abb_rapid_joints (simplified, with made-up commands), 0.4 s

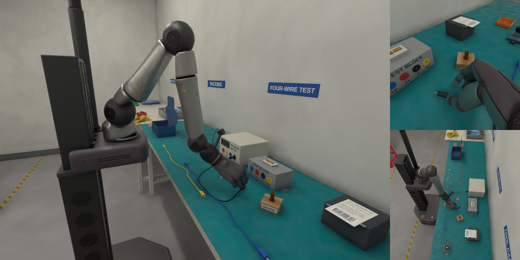R joints 43 46 9 125 0 -39 40, 472 -235 50, 52 21 -83, 37 -93 0, 10, tips 15 29 124, 15 64 125, 7 44 70, -10 41 65, -21 39 59. Torso joints 681. Base. Camera 46 -779 444, 38 89 -27, 92 -39 1
MoveAbsJ [43.4,46.3,8.8,125.1,0.0,-39.4,39.8], v10, fine, tool0;
g_MoveTo 9.9;
Set_thumb [14.7,28.9,123.9];
Set_index [15.1,64.1,124.9];
Set_middle [6.7,43.5,70.4];
Set_ring [-9.9,40.8,64.6];
Set_little [-21.4,38.8,58.8];
Set_torso [680.5];
Set_base [0.0,0.0,0.0];

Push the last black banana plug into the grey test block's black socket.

MoveAbsJ [49.2,46.9,10.8,125.0,-10.2,-39.7,42.2], v60, fine, tool0;
Set_thumb [15.0,29.1,124.7];
Set_index [15.4,63.2,124.8];
Set_middle [6.7,43.5,72.4];
Set_ring [-9.9,39.8,65.8];
Set_little [-20.9,38.8,58.4];
Set_base [0.2,0.0,0.0];
